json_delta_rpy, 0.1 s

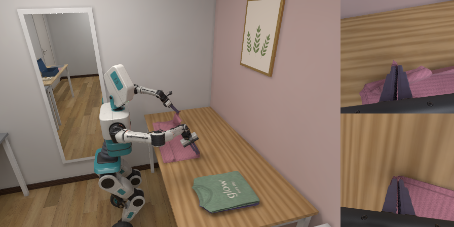R 627 -226 48, 46 0 -89, -89 0 -46, 4. L 601 273 179, 64 1 -77, 1 -100 0, 4. Base. Camera 131 -1546 1050, 19 88 -43, 97 -23 -3

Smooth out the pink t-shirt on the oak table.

{"right": {"position": {"x": 5.7, "y": -0.3, "z": -0.2}, "grip": 0.01}, "left": {"grip": 0.01}, "base": {"forward": -6.0, "left": 0.0, "turn_left": 0.0}}
